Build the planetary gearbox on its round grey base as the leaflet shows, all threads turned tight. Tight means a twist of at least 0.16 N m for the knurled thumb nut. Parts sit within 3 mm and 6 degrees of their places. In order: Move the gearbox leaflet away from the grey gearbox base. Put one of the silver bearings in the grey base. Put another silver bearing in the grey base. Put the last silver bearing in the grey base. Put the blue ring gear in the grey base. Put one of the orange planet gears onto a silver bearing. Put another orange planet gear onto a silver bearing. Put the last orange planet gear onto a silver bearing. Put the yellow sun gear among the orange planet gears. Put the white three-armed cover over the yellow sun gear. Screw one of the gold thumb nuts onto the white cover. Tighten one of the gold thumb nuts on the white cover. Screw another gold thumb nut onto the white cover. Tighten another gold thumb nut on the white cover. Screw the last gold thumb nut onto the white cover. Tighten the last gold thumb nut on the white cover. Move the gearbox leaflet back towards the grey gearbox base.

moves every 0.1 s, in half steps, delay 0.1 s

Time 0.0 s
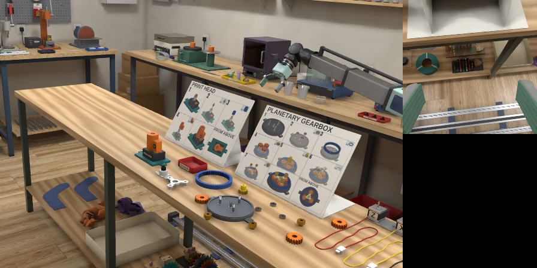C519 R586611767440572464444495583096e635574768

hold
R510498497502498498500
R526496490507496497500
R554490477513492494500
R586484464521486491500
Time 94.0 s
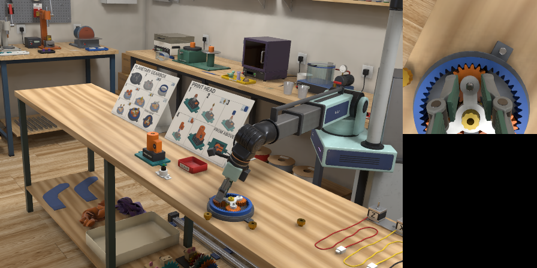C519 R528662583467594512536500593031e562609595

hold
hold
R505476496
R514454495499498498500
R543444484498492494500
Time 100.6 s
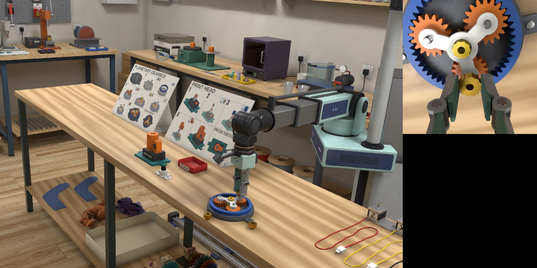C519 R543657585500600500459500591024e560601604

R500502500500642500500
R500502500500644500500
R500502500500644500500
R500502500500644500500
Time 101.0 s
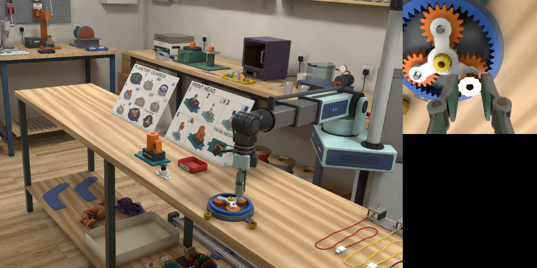C519 R543657585500600500540500592024e560601604

R500502500500644500500
R500502500500644500500
R500502500500644500500
R500502500500644500500
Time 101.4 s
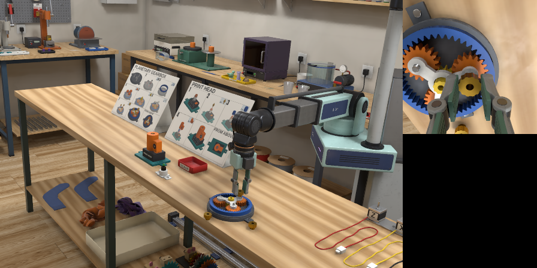C519 R543657585500600500596500528024e560601604

R500502500500644500500
R500502500500644500500
R500502500500644500500
R500502500500644500500
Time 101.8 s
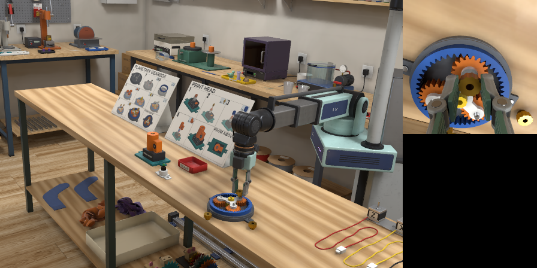C519 R543657585500600500583500444024e560601604

R500502500500644500500
R500502500500644500500
R500502500500644500500
R500502500500644500500
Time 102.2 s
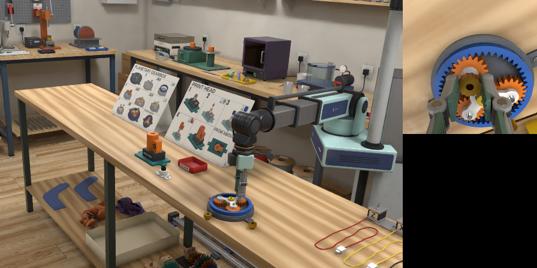C519 R543657585500600500509500400024e560601604

R500502500500644500500
R500500500500644500500
R500500500500644500500
R500500500500644500500
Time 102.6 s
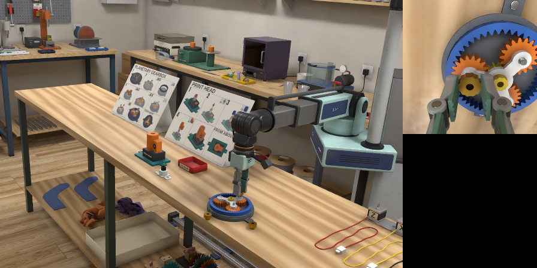C519 R543657585500600500429500429024e560601604

R500500500500644500500
R499500498500644500500
R499500498500636500500
R499500498500596500500
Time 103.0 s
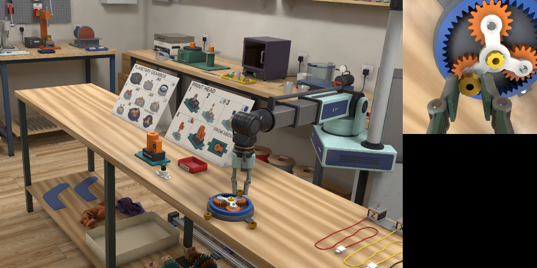C519 R543657585500600500400500510024e560601604

R499500498500550500500
hold
hold
hold
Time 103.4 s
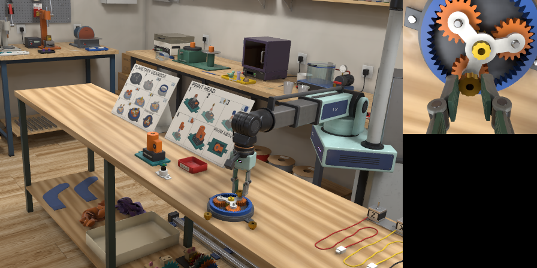C519 R543657585500600500413500550024e560601604

R499500498500500500510
R499500498500500500507
hold
hold
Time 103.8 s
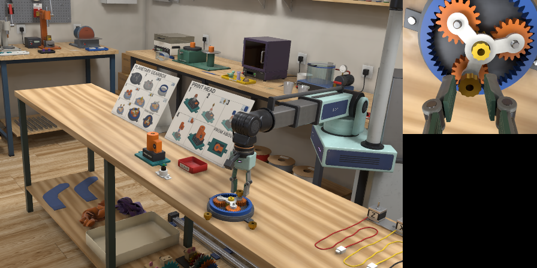C519 R543657585500600500414500550034e560601604

R501500502500490500500
R500500500500450500500
R500500500500406500500
R500500500500374500500
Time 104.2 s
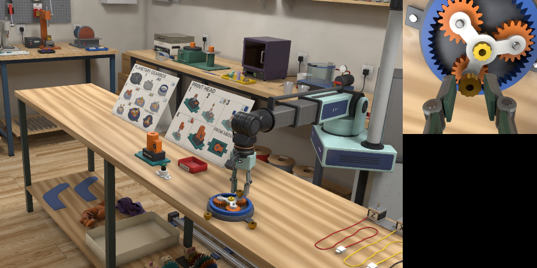C519 R543657585500600500409500542031e560601604

R500500500500362500500
R500500500500360500500
R500500500500360500500
R500500500500358500500
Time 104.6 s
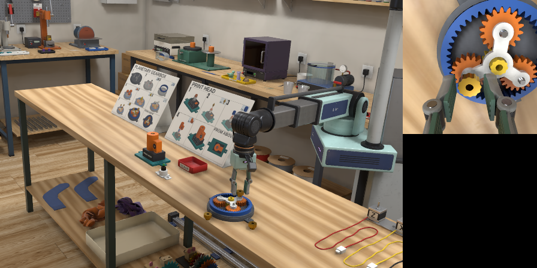C519 R543657585500600500406500465031e560601604

R500500500500358500500
R500500500500358500500
R500500500500360500500
R500500500502358499500
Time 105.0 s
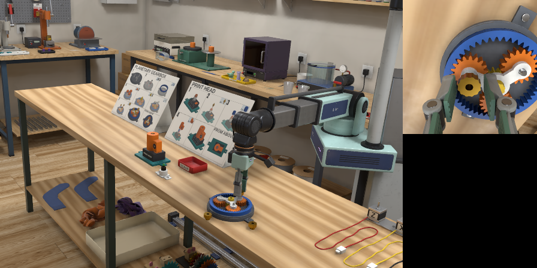C519 R543657585500600500466500406031e560601604

R500500500502358499500
R500500500500358500500
R500500500500360500500
R500500500500360500500
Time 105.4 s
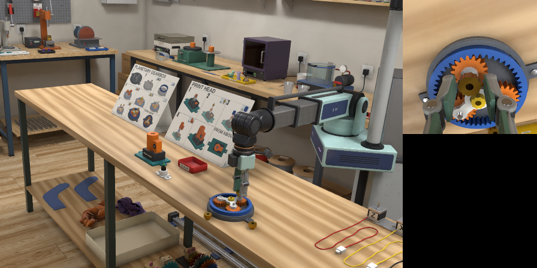C519 R543657585500600500550500413031e560601604

R500500500500358500500
R500500500500358500500
R500500500500358500500
R500500500500360500500
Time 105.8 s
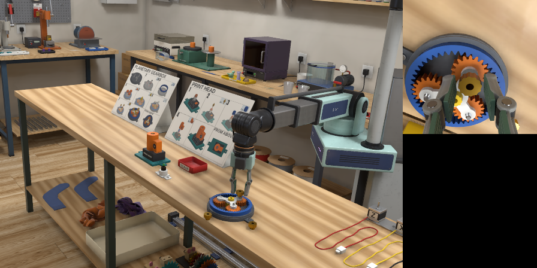C519 R543657585500600500598500481031e560601604

R500500500500358500500
R500500500500358500500
R500500500500358500500
R500500500500360500500
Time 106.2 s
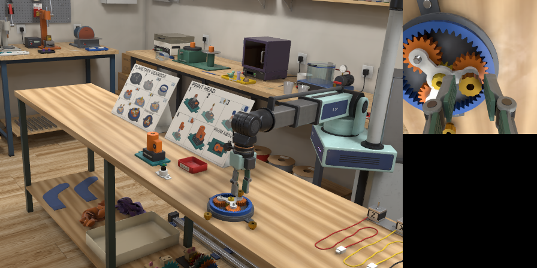C519 R543657585500600500578500562031e560601604

R500500500500366500500
R500500500500400500500
R500500500500442500469
R500500500500476500500
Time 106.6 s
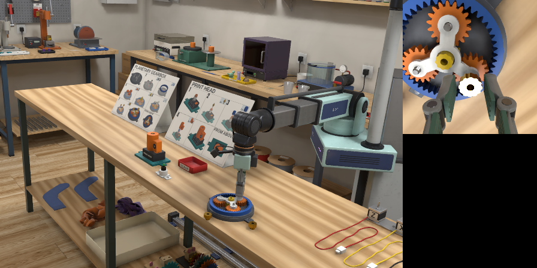C519 R543657585500600500511500599031e560601604

hold
hold
hold
hold
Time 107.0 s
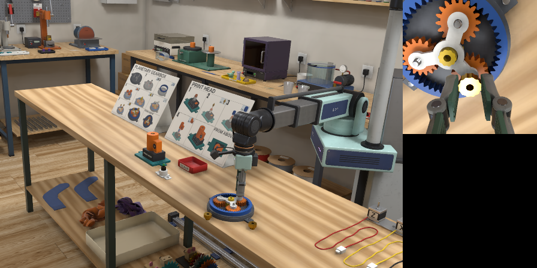C519 R543657585500600500500500600024e560601604

R500502500500508500500
R500502500500548500500
R500502500500594500500
R500502500500628500500
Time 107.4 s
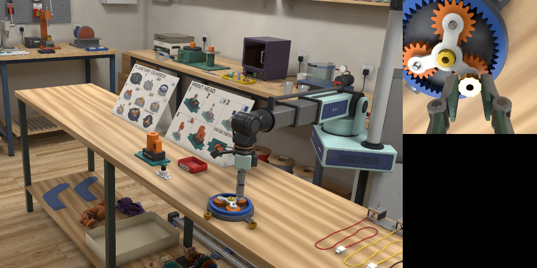C519 R543657585500600500516500599024e560601604

R500502500500640500500
R500502500500642500500
R500502500500642500500
R499502498500642500500
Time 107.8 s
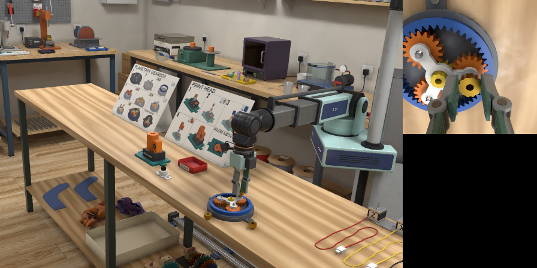C519 R543657585500600500584500554024e560601604

R499502498500644500500
R499502498500644500500
R499502498500644500500
R499502498500642500500
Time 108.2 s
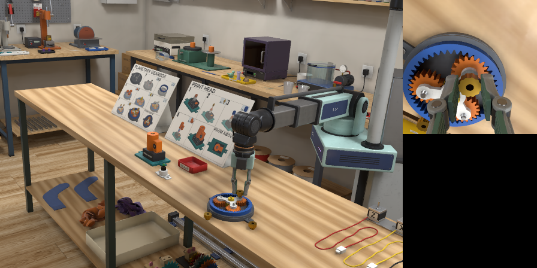C519 R543657585500600500595500470024e560602604

R499502498500642500500
R499502498500642500500
R499502498500644500500
R499502498500644500500
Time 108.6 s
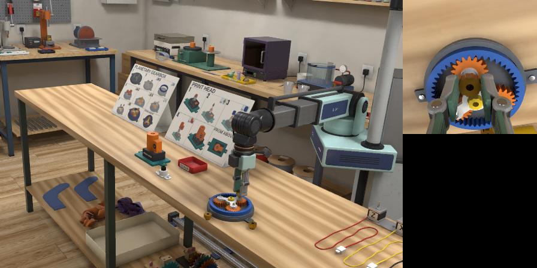C519 R543657585500600500539500408024e560602604

R499502498500644500500
R499502498500642500500
R499502498500642500500
R500502500500642500500
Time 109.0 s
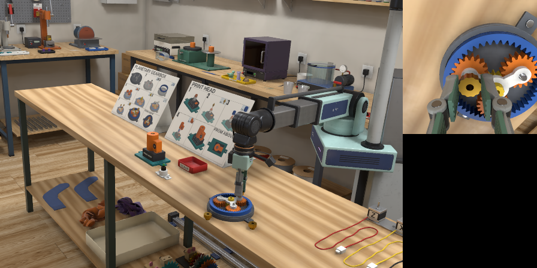C519 R543657585500600500454500411024e560602604

R500502500500644500500
R500502500500644500500
R500502500500644500500
R500502500500642500500
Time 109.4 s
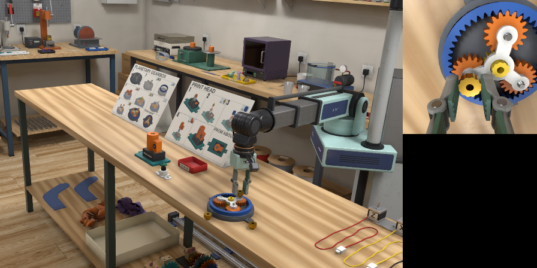C519 R543657585500600500402500478024e560602604

R500502500500634500500
R500502500500594500500
R500502500500548500500
hold
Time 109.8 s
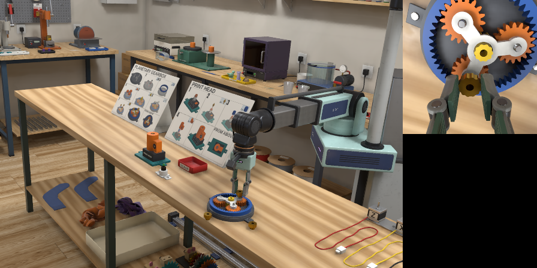C519 R543657585500600500412500547024e560602604

hold
hold
R500500500500500500510
R500500500500500500507
hold
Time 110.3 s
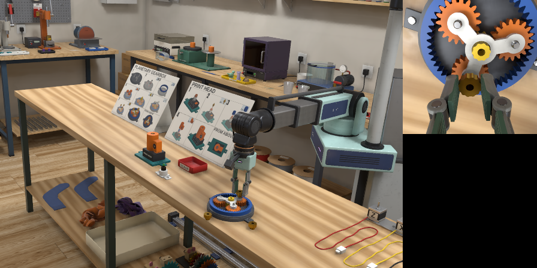C519 R543657585500600500413500550025e560602604

R500500500
R500500500500492500500
R500500500500452500500
R500500500500406500500
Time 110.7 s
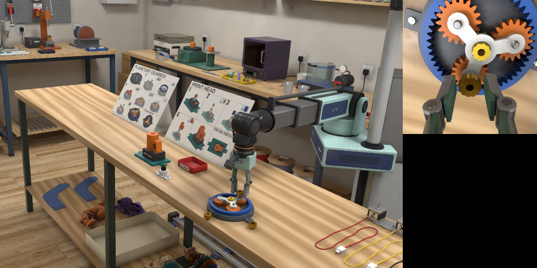C519 R543657585500600500413500549031e560602604

R500500500500374500500
R500500500500362500500
R500500500500358500500
R500500500500358500500
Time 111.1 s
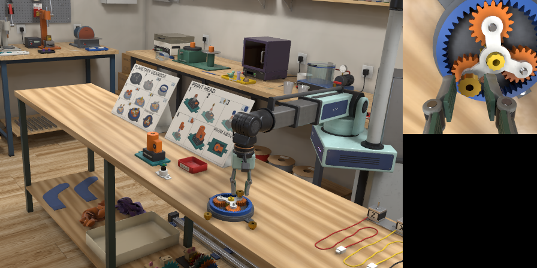C519 R543657585500600500401500486031e560602604

R500500500500358500500
R500500500500360500500
R500500500500360500500
R500500500500358500500
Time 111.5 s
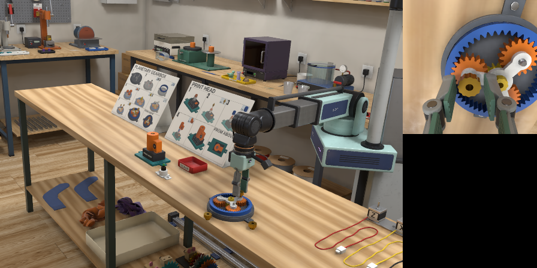C519 R543657585500600500456500410031e560602604

R500500500500358500500
R500500500500358500500
R500500500501358502500
R500500500501358502500
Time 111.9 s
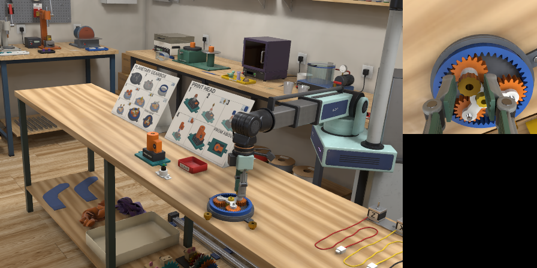C519 R543657585500600500540500408031e560602604

R500500500500360500500
R500500500500360500500
R500500500500360500500
R500500500500358500500
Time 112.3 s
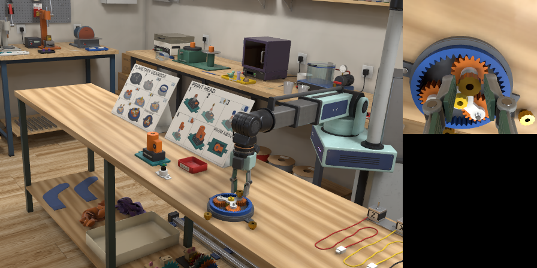C519 R543657585500600500592500460031e560602604

R500500500500358500500
R500500500500358500500
R500500500500358500500
R500500500500358500500
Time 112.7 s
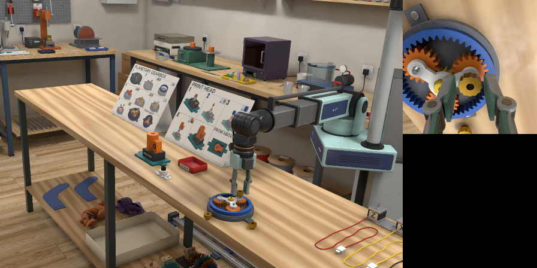C519 R543657585500600500590500544031e560602604

R500500500500360500500
R500500500500366500500
R500500500500400500500
R500500500500442500469
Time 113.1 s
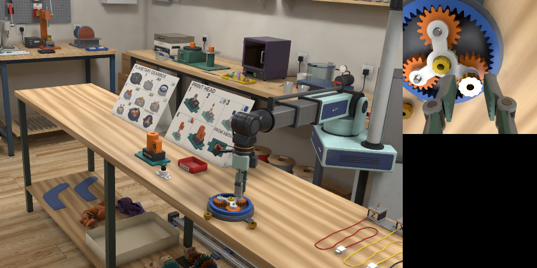C519 R543657585500600500517500599031e559602604

R500500500500476500500
hold
hold
R500500500498508501500
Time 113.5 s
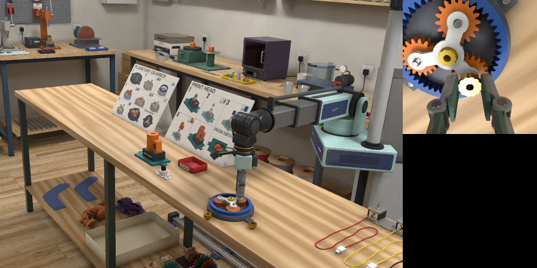C519 R543657585500600500500500600024e559602604

R500502500498548501500
R500502500500594500500
R500502500500628500500
R500502500500640500500
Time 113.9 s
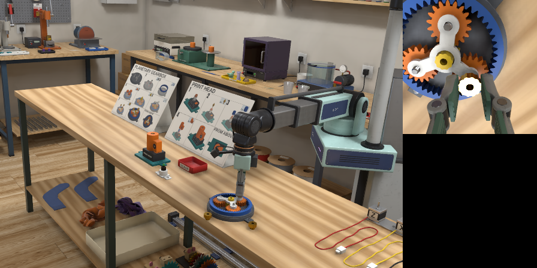C519 R543657585500600500534500594024e560602604

R500502500500642500500
R500502500500642500500
R500502500500644500500
R500502500500644500500
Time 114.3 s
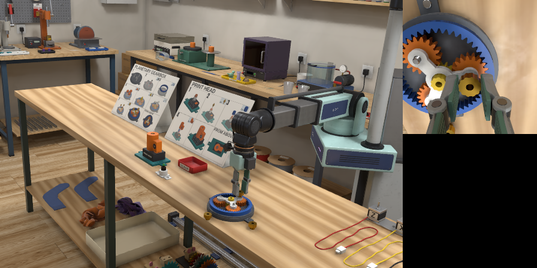C519 R543657585500600500589500545024e560602604

R500502500500644500500
R500502500500642500500
R500502500500642500500
R500502500500642500500
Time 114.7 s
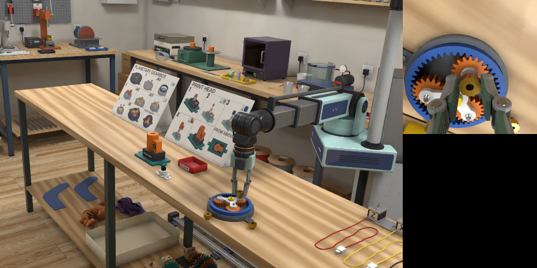C519 R543657585500600500592500460024e560602604

R500502500500644500500
R500502500500644500500
R500502500500644500500
R500502500500642500500
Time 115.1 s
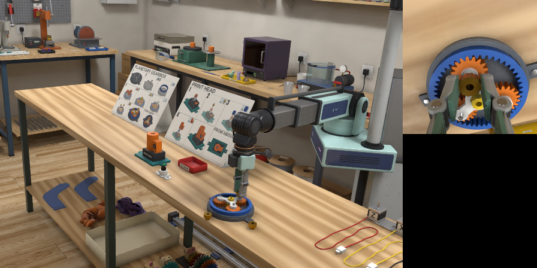C519 R543657585500600500528500404024e560602604

R500502500500642500500
R500502500500642500500
R500502500500644500500
R500502500500644500500
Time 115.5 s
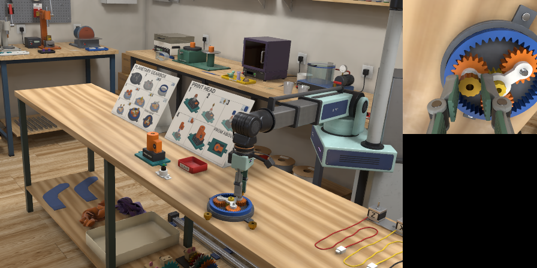C519 R543657585500600500445500416024e560602604

R500502500500644500500
R500502500500642500500
R500502500500642500500
R500502500500634500500
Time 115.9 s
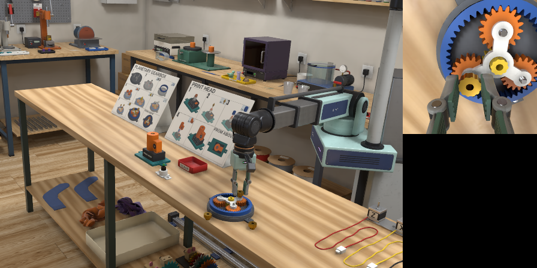C519 R543657585500600500401500489024e560602604

R500502500500596500500
hold
hold
hold
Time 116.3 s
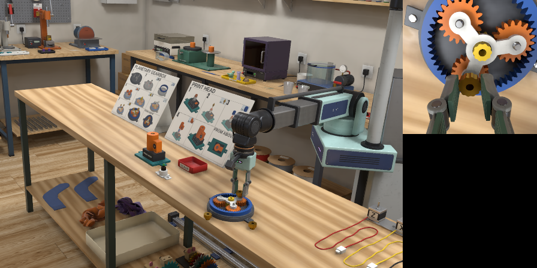C519 R543657585500600500413500549024e560602604

hold
R500500500500500500510
R500500500500500500507
hold
hold
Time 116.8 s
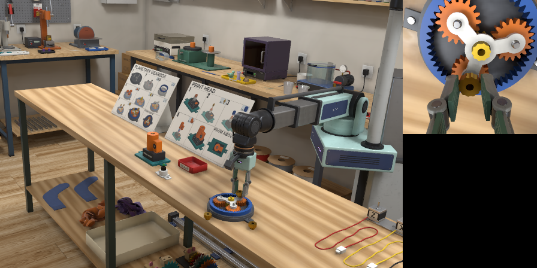C519 R543657585500600500414500550025e560602604

R500500500500492500500
R500500500500452500500
R500500500500408500500
R500500500500376500500
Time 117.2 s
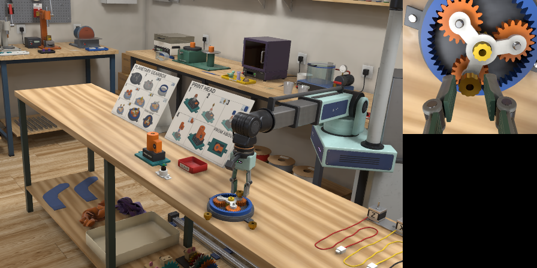C519 R543657585500600500410500543031e560602604

R500500500500364500500
R500500500500362500500
R500500500500362500500
R500500500500362500500
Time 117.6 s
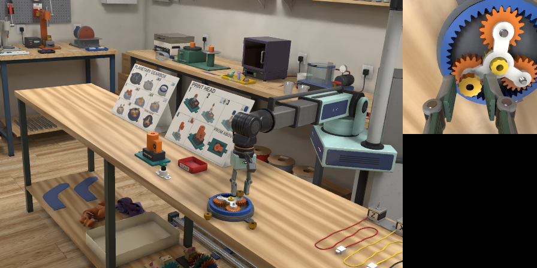C519 R543657585500600500406500467031e560602604

R500500500500362500500
R500500500500362500500
R500500500500360500500
R500500500500360500500
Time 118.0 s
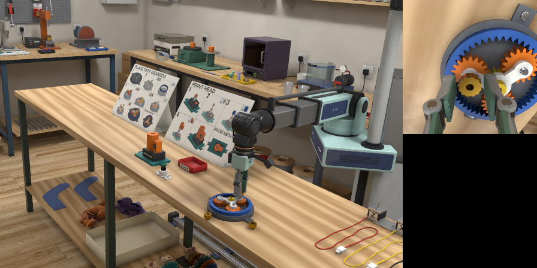C519 R543657585500600500462500407031e560602604

R500500500500362500500
R500500500500362500500
R500500500500362500500
R500500500500362500500
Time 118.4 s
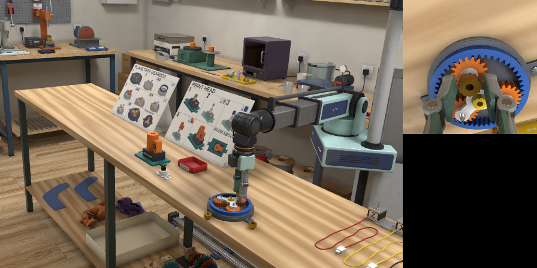C519 R543657585500600500545500410031e560602604

R500500500501362502500
R500500500501362502500
R500500500500360500500
R499500498500360500500
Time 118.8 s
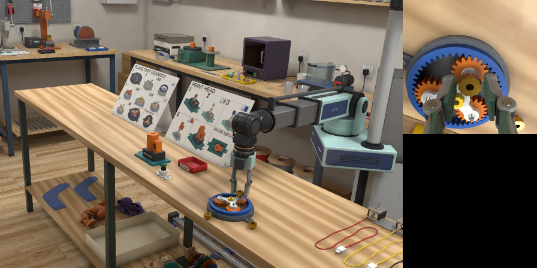C519 R543657585500600500597500474031e560602604

R499500498500362500500
R500500500500362500500
R500500500500368500500
R500500500500402500500
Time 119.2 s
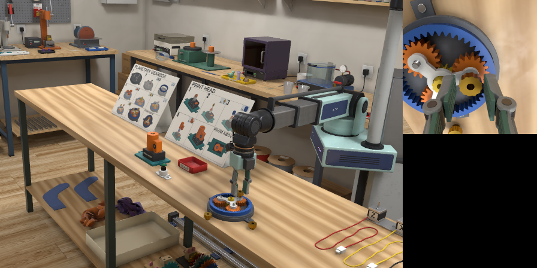C519 R543657585500600500583500555031e560602604

R500500500500442500469
hold
hold
hold
